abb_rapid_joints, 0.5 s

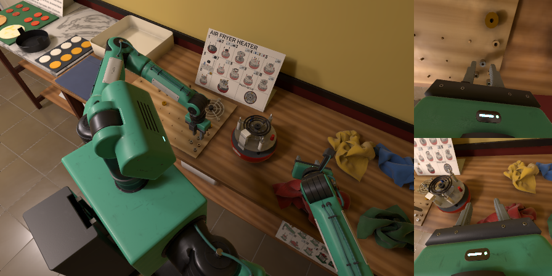R joints 69 69 -68 131 54 -51 39, 567 -216 1101, 69 42 -59, 52 -85 0, 52. L joints 91 54 -114 123 77 -70 82, 455 240 894, 0 0 -100, 18 -98 0, 32. Torso joints 677. Base. Camera -10 -323 1887, 40 43 -81, 74 -67 1
T_ROB_R: MoveAbsJ [68.8,68.5,-68.1,131.5,54.3,-50.9,39.4], vmax, fine, tool0;
T_ROB_R: g_MoveTo 51.9;
T_ROB_L: MoveAbsJ [91.0,53.9,-114.1,122.9,77.0,-70.0,81.8], vmax, fine, tool0;
T_ROB_L: g_MoveTo 32.4;
Set_torso [676.6];
Set_base [0.0,0.0,0.0];

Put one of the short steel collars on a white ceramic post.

T_ROB_L: MoveAbsJ [88.9,53.4,-114.7,121.9,74.8,-68.6,82.1], vmax, fine, tool0;
Set_base [0.1,0.2,0.0];
